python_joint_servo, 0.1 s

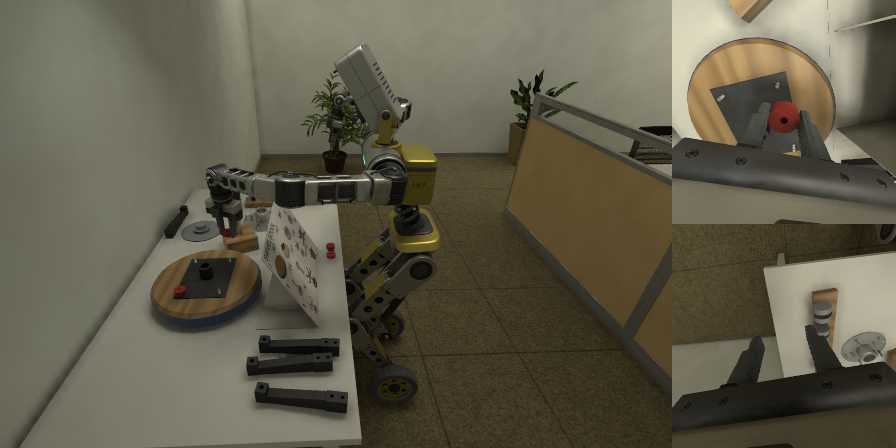R joints 68 123 -65 106 -74 82 156, 231 -570 273, 20 0 -98, -16 99 -3, 52. L joints 96 21 -101 59 99 -85 104, 575 154 189, 0 0 -100, -92 39 0, 35. Torso joints 320. Base. Camera 217 1204 839, -1 -86 -51, -100 0 1
right.servo_j([1.192, 2.155, -1.132, 1.855, -1.291, 1.424, 2.726])
right.gripper.move(0.052)
left.servo_j([1.671, 0.369, -1.763, 1.031, 1.730, -1.484, 1.818])
left.gripper.move(0.035)
torso.move(0.320)
base.move(0.000, 0.000, 0.000)

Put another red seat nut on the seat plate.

left.servo_j([1.581, 0.339, -1.773, 0.950, 1.695, -1.414, 1.965])
left.gripper.move(0.030)
